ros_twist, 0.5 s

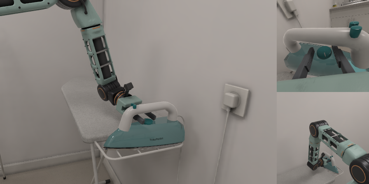R 348 -553 946, -41 -87 -26, -90 43 0, 48. Camera -284 -718 1210, 92 31 -25, 33 -94 6

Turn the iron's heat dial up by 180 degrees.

twist: {linear: {x: 0.002, y: 0.000, z: 0.000}, angular: {x: -0.01, y: 0.00, z: 0.28}}
gripper: {position: 0.048}
